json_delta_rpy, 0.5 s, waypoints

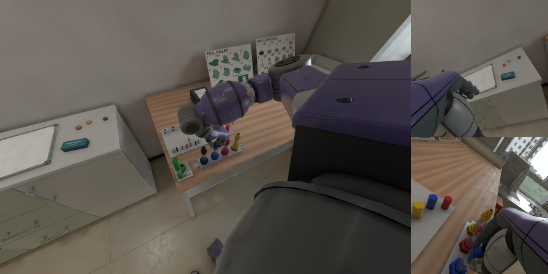R 324 -339 102, 0 0 -100, -37 -93 1, 16, tips 14 31 124, 23 61 125, 6 61 125, -11 43 55. L 446 264 445, 0 0 -100, -100 0 0, 96, tips 15 12 123, 21 -106 124, 4 -106 125, -13 -107 122. Base. Head -45 50. Camera 103 -55 578, 45 -45 -77, -71 -71 0

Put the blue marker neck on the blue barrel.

{"right": {"position": {"x": -0.4, "y": -0.7, "z": -0.2}, "rotation": {"roll": 0.3, "pitch": -0.2, "yaw": 21.5}, "grip": 0.23, "thumb": {"thumb_x": -0.2, "thumb_y": -3.9, "thumb_z": 0.5}, "index": {"index_x": 0.3, "index_y": 2.7, "index_z": 0.2}, "middle": {"middle_x": 0.1, "middle_y": 2.8, "middle_z": 0.5}, "ring": {"ring_x": 0.5, "ring_y": -0.4, "ring_z": 0.4}}, "left": {"position": {"x": 0.1, "y": 0.1, "z": -0.1}}}
